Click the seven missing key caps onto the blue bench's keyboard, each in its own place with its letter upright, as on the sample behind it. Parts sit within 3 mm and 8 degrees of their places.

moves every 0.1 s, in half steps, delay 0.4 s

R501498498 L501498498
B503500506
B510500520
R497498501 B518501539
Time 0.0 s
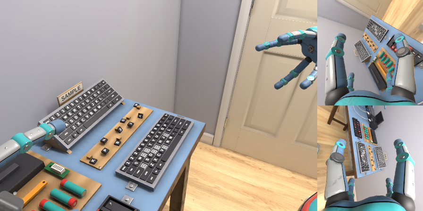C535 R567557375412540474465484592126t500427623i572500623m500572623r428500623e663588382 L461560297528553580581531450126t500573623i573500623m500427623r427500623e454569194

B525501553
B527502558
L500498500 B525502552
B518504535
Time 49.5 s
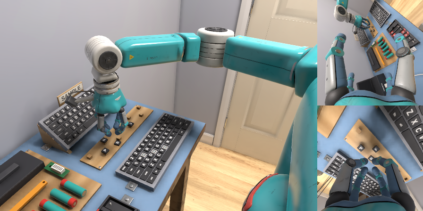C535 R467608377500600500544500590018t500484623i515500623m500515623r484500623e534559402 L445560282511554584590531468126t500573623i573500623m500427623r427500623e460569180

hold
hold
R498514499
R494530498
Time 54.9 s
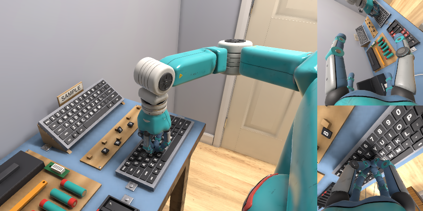C535 R498617369500600500589500455004t500493622i510500622m500510622r490500622e554571414 L445560282511554584590531468126t500573623i573500623m500427623r427500623e460569180

hold
R501502498i492500496m500493496r507500496
R499496497t500499499i497500498m500498498r502500498
R494486500498502499500t500495501i503500501m500503501r497500501
R484472503500504500500t500493502i505500501m500505502r495500502
R468466508500508500500i505500501m500505502
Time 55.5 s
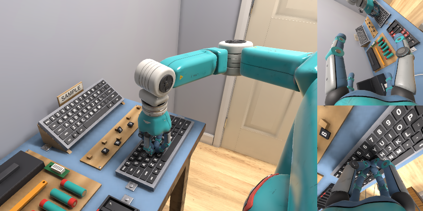C535 R498618369500600501589500455004t500493622i510500622m500510622r490500622e554571414 L446560282511554584590531468126t500573623i573500623m500427623r427500623e460569180

R449468513500510500500t500503501i497500501m500497501r502500501
R434476520500510500500i495500500m500495500r505500500
R425484522499510502500t500506500i494500500m500494500r506500500
R430492519499510502500t500506499i494500499m500494499r506500499
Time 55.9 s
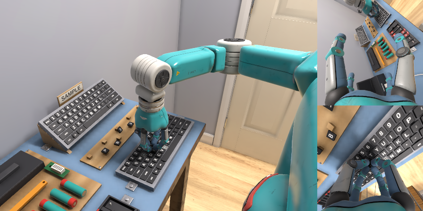C535 R495614370500600500588500453012t500487623i513500623m500513623r488500623e553569413 L446560282511553584590531468126t500573623i573500623m500427623r427500623e460569180

R442496517502510501500t500506500i494500500m500494500r506500500
R458500513502508501500t500502499i497500499m500497499r503500499
R472500508t500506497i492500496m500492496r508500496
R489500503499502502500t500507496i491500495m500491495r509500495
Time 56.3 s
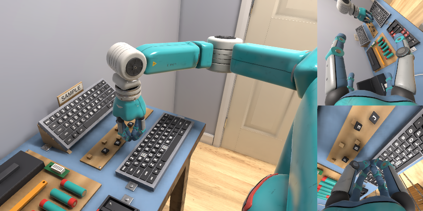C535 R481610374500600500584500446004t500492624i509500624m500509624r491500624e545566409 L445560282511554584590531468126t500573623i573500623m500427623r427500623e460569180

hold
Rt500506497i492500496m500492496
hold
hold
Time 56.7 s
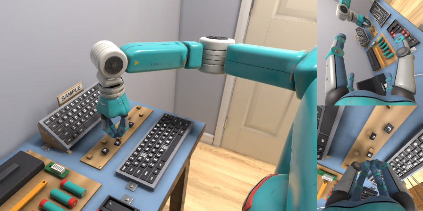C535 R472611376500600500582500442000t500493624i507500624m500507624r493500624e538565405 L445560282511554584590531468126t500573623i573500623m500427623r427500623e460569180

R502510501
R501522503
R502530501500502500500r508500496
R502530501
R501524498
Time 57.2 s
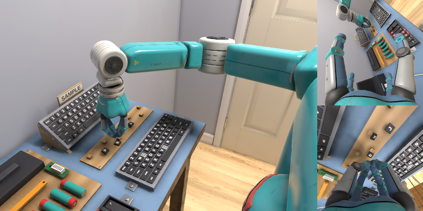C535 R472611376500600500582500442000t500494624i507500624m500507624r493500624e538566405 L445560282511554584590531468126t500573623i573500623m500427623r427500623e460569180

R500516500i493500496
R497508503
R492504504t500507496i491500495m500490495r510500495
R488502504t500508496i489500495m500489494r511500494
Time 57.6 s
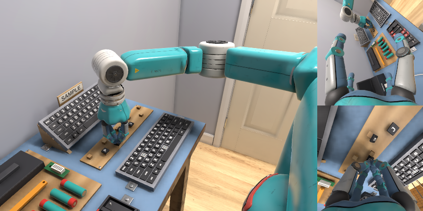C535 R472617377500600500581500441000t500494624i507500624m500507624r493500624e539568405 L445560282511554584590531468126t500573623i573500623m500427623r427500623e460569180

R488502504
R490502505t500508496i489500494m500488494r512500494
R489502507
R489502509i489500494
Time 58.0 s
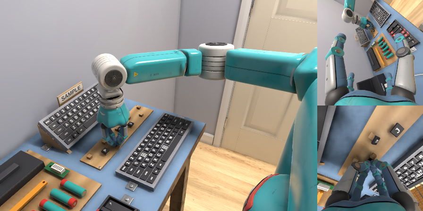C535 R471619377500600500581500441000t500494624i507500624m500507624r493500624e538569404 L446560282511553584590531468126t500573623i573500623m500427623r427500623e460569180

R489502507
R494496504t500509496i488500494m500487493r513500493
R499486502500498500500t500509495i487500493
R504470499500486500500t500505497i492500495m500492495r508500495
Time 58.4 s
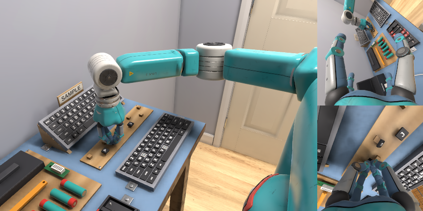C535 R468619379500600500581500441000t500494624i507500624m500507624r493500624e536568402 L446560282511553584590531468126t500573623i573500623m500427623r427500623e460569180

R507456498500472500500t500497498i502500497m500502497r499500497
R508462496500466500500t500491499i508500499m500508499r492500499
R508474496500468500500i508500500m500509500r492500500
R505486497500480500500
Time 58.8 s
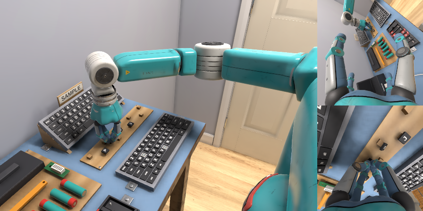C535 R467618379500600500581500442000t500494624i507500624m500506624r493500624e536568402 L445560282511554584590531468126t500573623i573500623m500427623r427500623e460569180

hold
Rt500499500m500501500
hold
hold
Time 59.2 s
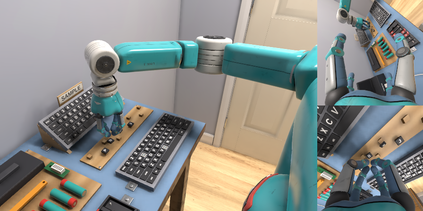C535 R468611379500600500593500463014t500486623i513500623m500513623r487500623e536563403 L445560282511554584590531468126t500573623i573500623m500427623r427500623e460569180

R496516505500510500500
R493536508500518500500
R494542504500518500500
R499534502500512500500
R503520499500506500500
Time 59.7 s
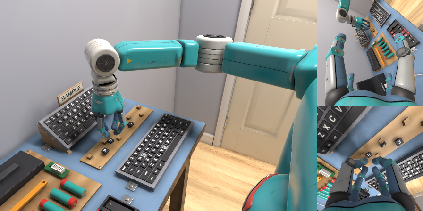C535 R468611379500600500593500464018t500485623i516500623m500515623r485500624e536563403 L445560282511554584590531468126t500573623i573500623m500427623r427500623e460569180

R503510499
hold
hold
Rt500504500i496500500m500495500r505500500
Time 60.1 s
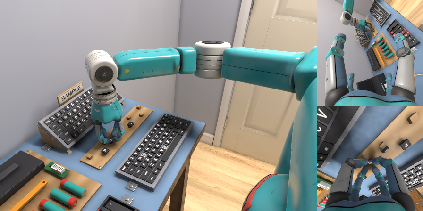C535 R467620380501600500588499453018t500485623i516500623m500515623r485500624e536568402 L445560282511554584590531468126t500573623i573500623m500427623r427500623e460569180

Rt500505500i495500500r506500500
Rt500505500i495500500m500494500
Rt500501500i498500499m500498499r502500499
R502502501t500504497i493500496m500493496r507500496
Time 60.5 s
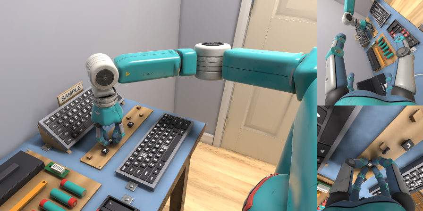C535 R467620380500600500588500453016t500485623i515500623m500515623r485500624e536568402 L446560282511553584590531468126t500573623i573500623m500427623r427500623e460569180

Rt500506496i491500494m500490494r510500494
Ri492500496m500491495r509500495
R502498501t500504498
R502498501t500502499i493500497m500494497r507500497
R502496501
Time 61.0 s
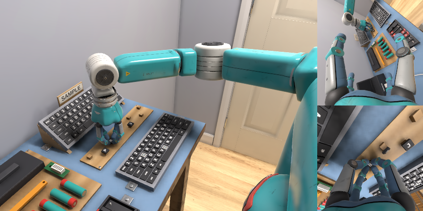C535 R467620380500600500588500453011t500488623i513500623m500512624r488500624e536568402 L446560282511553584590531468126t500573623i573500623m500427623r427500623e460569180

R503492499
R503484499r507500496
R502478501
R500476500
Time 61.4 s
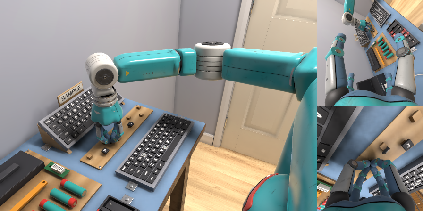C535 R467620380500600500588500453004t500491621i510500622m500508621r491500622e536568402 L445560282511554584590531468126t500573623i573500623m500427623r427500623e460569180

R501476498
hold
hold
R502496501
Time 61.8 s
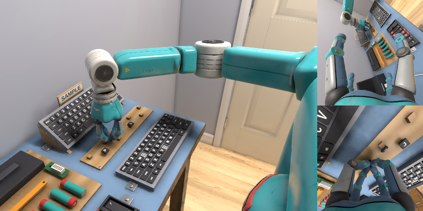C535 R467617380501600500588499453004t500491621i510500622m500508621r491500622e536566402 L445560282511554584590531468126t500573623i573500623m500427623r427500623e460569180

hold
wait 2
R522494497t500504498i492500495m500493496r508500495
R545492492r509500495
R570490487500498500500e548512535
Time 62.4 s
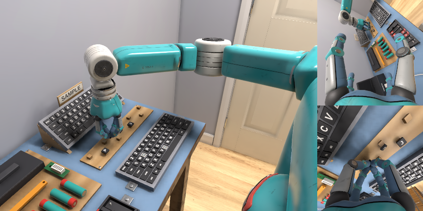C535 R467615380501600500588499453004t500491621i510500622m500508621r491500622e535565402 L445560282511554584590531468126t500573623i573500623m500427623r427500623e460569180

R587488485i492500496
R601492483500498500500
R607496483500496500500
R598500484
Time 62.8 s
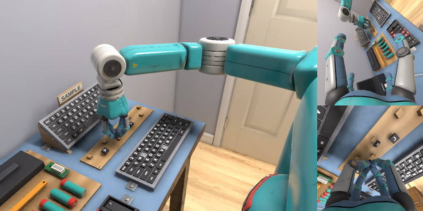C535 R475614379500600500588500453004t500491621i510500622m500508621r491500622e542566407 L445560282511553584590531468126t500573623i573500623m500427623r427500623e460569180

R580502487501498498500
R558504490501498498500
R539504492
R518502496
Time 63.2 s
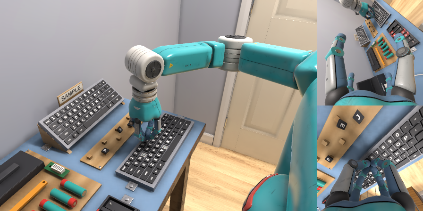C535 R497613375499600500589501455004t500491621i510500622m500508621r491500622e557567416 L446560282511553584590531468126t500573623i573500623m500427623r427500623e460569180

R507500498
hold
hold
R500496500500498500500
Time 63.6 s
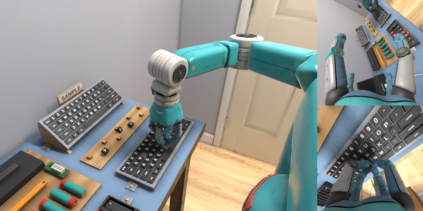C535 R506614374500600500590500456004t500491621i510500622m500508621r491500622e562568418 L446560282511553584590531468126t500573623i573500623m500427623r427500623e460569180

hold
hold
hold
R501504496
R499510496500502500500
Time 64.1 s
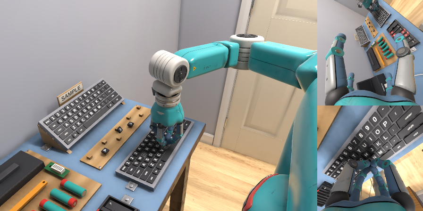C535 R506614374500600500590500456004t500491621i510500622m500508621r491500622e563568418 L446560282511554584590531468126t500573623i573500623m500427623r427500623e460569180

R499512496
R501510498
R500508500
R500508500
R501506498
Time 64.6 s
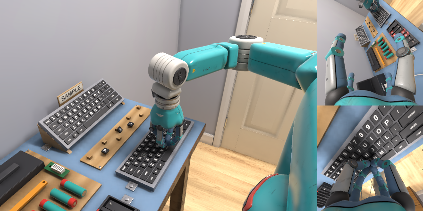C535 R506616373500600500590500456004t500491621i510500622m500508621r491500622e562568418 L445560282511554584590531468126t500573623i573500623m500427623r427500623e460569180

hold
hold
R500500500t500503498i493500496r507500496
R497492501500498500500t500499500i497500498m500499499r502500498
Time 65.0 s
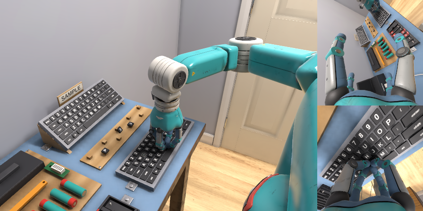C535 R506618373500600500590500456004t500491621i510500622m500508621r491500622e562570417 L446560282511553584590531468126t500573623i573500623m500427623r427500623e460569180

R488480504500488500500t500496501i503500500m500504501r497500500
R475466511499476502500t500494502i505500501m500506501r495500501
R456464524499462502500m500506502r494500502
R436468534500450500500t500503501i498500501m500498501r502500501
R417476542500446500500i497500501
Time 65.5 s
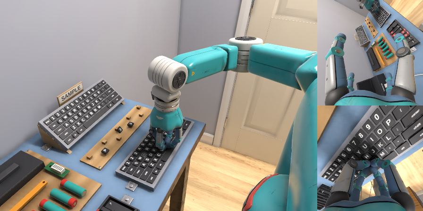C535 R504616374500600500591500459006t500490621i509500621m500509621r491500621e561569417 L446560282511554584590531468126t500573623i573500623m500427623r427500623e460569180

R408482548500444500500t500505500i496500500m500495500
R416490544499444502500t500505500i495500500m500495500r505500500
R429496537499446502500t500505500i495500500m500495500r505500500
R449500527501458503500t500505500i495500500m500495500r505500500
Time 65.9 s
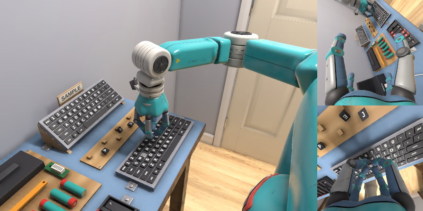C535 R491610380500600500600500492009t500489623i512500623m500511623r489500623e554564415 L446560282511554584590531468126t500573623i573500623m500427623r427500623e460569180

R467498518501470503500t500505499i494500499m500494499r506500499
R484498510499484502500t500505497i493500496m500493496r507500496
Rt500507497i491500496m500491496r509500496
Rm500492496
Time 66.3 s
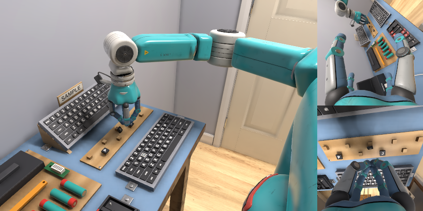C535 R475609389501600500596499529002t500493624i509500624m500508624r492500624e544562410 L445560282511554584590531468126t500573623i573500623m500427623r427500623e460569180

R503498499502500501500i492500496m500492496
hold
hold
R498498493
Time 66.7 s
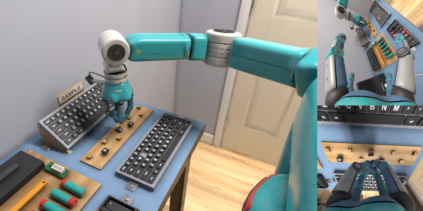C535 R473610390500600500593500536000t500494625i508500624m500507624r493500625e543562409 L445560282511554584590531468126t500573623i573500623m500427623r427500623e460569180

R494500485
R490510478500502500500
R490520478t500506496
R494526485
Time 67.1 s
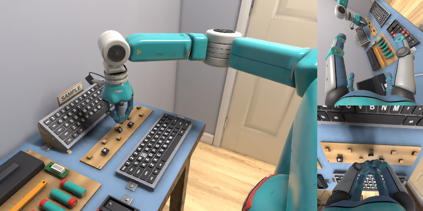C535 R473610390500600500593500536000t500494625i508500624m500507624r493500625e542562409 L445560282511554584590531468126t500573623i573500623m500427623r427500623e460569180

R499526496500502500500i493500496r508500496
R503520499
R503514499r507500496
R503510503t500505497
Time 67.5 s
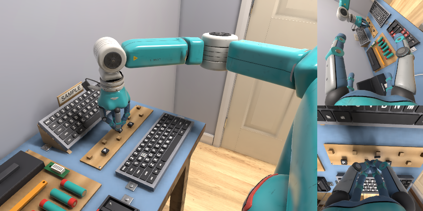C535 R471613386500600500594500535000t500494624i507500624m500507624r493500625e540563407 L445560282511554584590531468126t500573623i573500623m500427623r427500623e460569180

R506508508
R508506513r507500496
R510504516
R508500513m500493496
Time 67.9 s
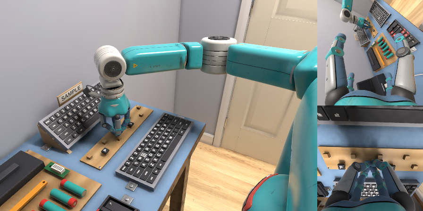C535 R471618386500600500594500534000t500494624i508500624m500507624r493500624e540566406 L445560282511554584590531468126t500573623i573500623m500427623r427500623e460569180

R506496513
R506496515i494500497
R504494512t500505497
R503484505r506500496
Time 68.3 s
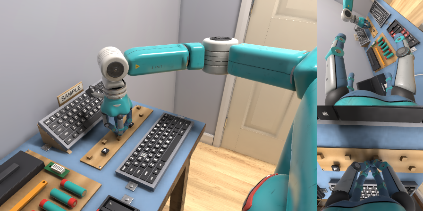C535 R472619388500600500594500535000t500494624i507500624m500507624r493500624e542566408 L445560282511553584590531468126t500573623i573500623m500427623r427500623e460569180

R500472500500504500500i495500497
R499468502500528500500
R503472509500552500500r506500497
R504476512500564500500t500504497
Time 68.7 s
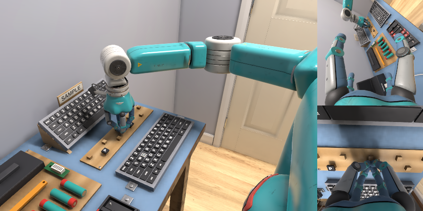C535 R473618391500600500594500534000t500494624i507500624m500507624r493500624e543566409 L446560282511554584590531468126t500573623i573500623m500427623r427500623e460569180

R504480512500566500500
R503486511500566500500
R503490511500562500500m500494496
R504494508501540498500
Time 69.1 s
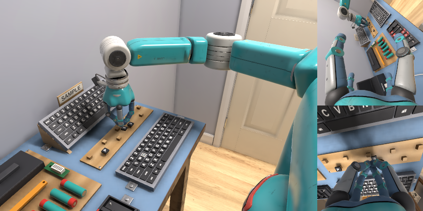C535 R473613392500600500600500502000t500494623i508500624m500506624r492500624e544563409 L446560282511554584590531468126t500573623i573500623m500427623r427500623e460569180

hold
hold
hold
hold
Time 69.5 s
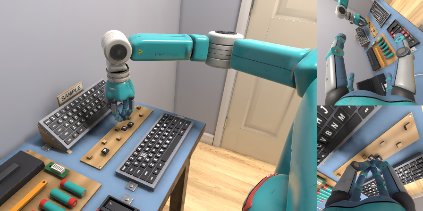C535 R474611395500600500592500462000t500493623i508500624m500507623r492500624e544563410 L445560282511554584590531468126t500573623i573500623m500427623r427500623e460569180

R506510487499468502500
R509524478499436502500i495500497
R509530484500424500500
R504528493500428500500
R501524498499456502500m500494497
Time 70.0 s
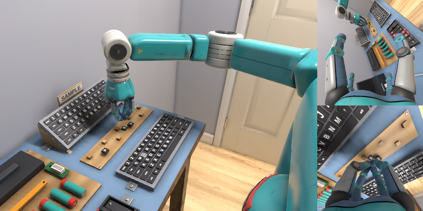C535 R474611395500600500593500463000t500493623i508500623m500507623r492500624e545563410 L445560282511554584590531468126t500573623i573500623m500427623r427500623e460569180

R502516501
R503506499500498500500
R504502495
R503502491
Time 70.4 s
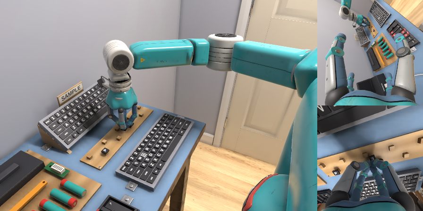C535 R475617392501600500599499511000t500493623i508500623m500507623r492500624e545565410 L445560282511554584590531468126t500573623i573500623m500427623r427500623e460569180

R504502487
R507502485r505500497
R508502484t500504498
R508502482
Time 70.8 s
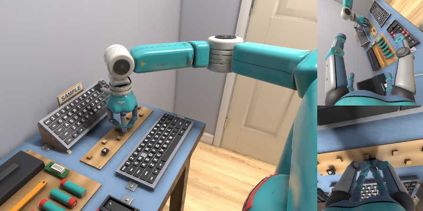C535 R475619391500600500598500518000t500493623i508500623m500506623r492500624e545566410 L446560282511553584590531468126t500573623i573500623m500427623r427500623e460569180

R509502480
R509502480m500495497
R506502481
R506502481i496500498
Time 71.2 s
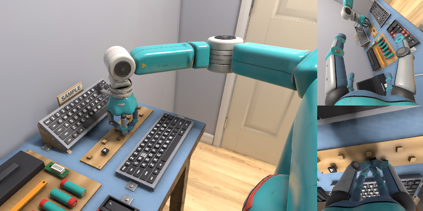C535 R476619388500600500598500518000t500493623i508500623m500506623r492500623e545567410 L446560282511553584590531468126t500573623i573500623m500427623r427500623e460569180

R506500481
R506494489
R503486497500506500500t500503498
R501468503500528500500t500500499i500500499m500499499r501500499
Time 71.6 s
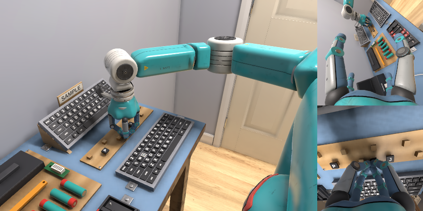C535 R477619384500600500598500518000t500493623i508500623m500507623r492500623e545567409 L446560282511553584590531468126t500573623i573500623m500427623r427500623e460569180

R501458503500554500500t500493500i506500500m500506500r494500500
R503462505500566500500t500489499i511500500m500511500r489500500e498498499
R502474507501562498500t500490500i509500501m500510500e502500501
R501486504500538500500t500495501
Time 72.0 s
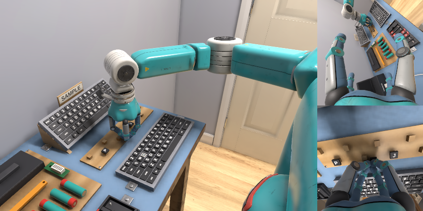C535 R478618383500600500599500514000t500493623i508500623m500507623r492500623e545566410 L445560282511554584590531468126t500573623i573500623m500427623r427500623e460569180

R502494501500514500500i502500500m500503500r498500500
Rt500501500i499500500
Ri499500500m500499500r501500500
hold
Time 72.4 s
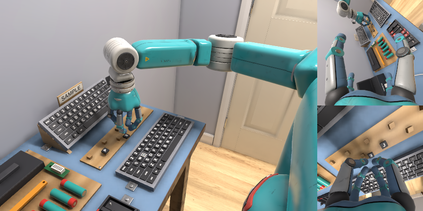C535 R478611384500600500595500470020t500483622i517500623m500516623r483500623e545565410 L445560282511554584590531468126t500573623i573500623m500427623r427500623e460569180

Ri499500500r501500500
Rr501500500
Rt500501500r501500500
R500500500500502500500
R499516504500514500500i499500500m500499500r501500500
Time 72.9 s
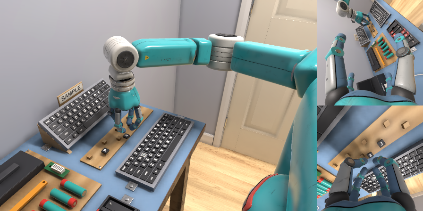C535 R478611384500600500595500467020t500483623i517500623m500517623r483500623e545565410 L445560282511554584590531468126t500573623i573500623m500427623r427500623e460569180

R497532508500524500500
R498538506500524500500
R499532502502518501500
R502522501
R502510501500502500500
hold
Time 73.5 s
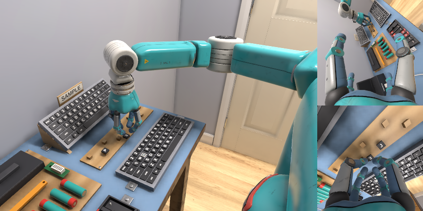C535 R477616385500600500590499456019t500484623i516500623m500516623r484500623e545568409 L445560282511554584590531468126t500573623i573500623m500427623r427500623e460569180

R501500498
Rt500503500i496500500m500497500r504500500
Rt500504500i495500500m500496500r505500500
Rt500504500i495500500m500496500r505500500
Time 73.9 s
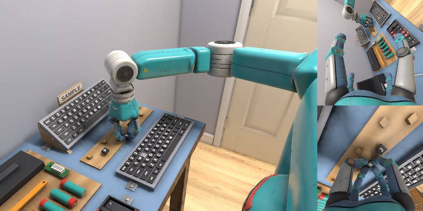C535 R477620385500600500587500451019t500484623i515500623m500516623r484500623e546570409 L446560282511554584590531468126t500573623i573500623m500427623r427500623e460569180

Rt500504500i495500500m500496500r505500500
Rt500501500i498500499m500499500r502500499
Rt500503498i493500496m500494497r507500496
Rt500505496i490500494m500492495r510500494
R502498501t500505497i491500496
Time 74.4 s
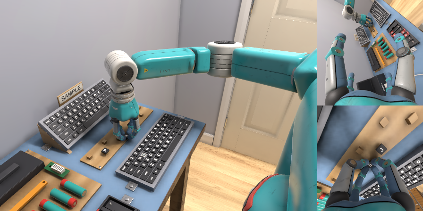C535 R477620385500600500587500451012t500488623i512500624m500513623r487500624e545570409 L446560282511553584590531468126t500573623i573500623m500427623r427500623e460569180

R502496501i492500496m500494497r508500496
R502496501i493500497m500495498r507500497
R502492501
R502484501
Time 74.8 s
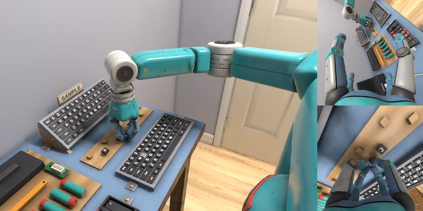C535 R477620385500600500587500451005t500491621i509500622m500509621r490500622e545569409 L446560282511553584590531468126t500573623i573500623m500427623r427500623e460569180

R501476498i493500496m500495497
R501474498r507500496
R503478499
R502486501
hold
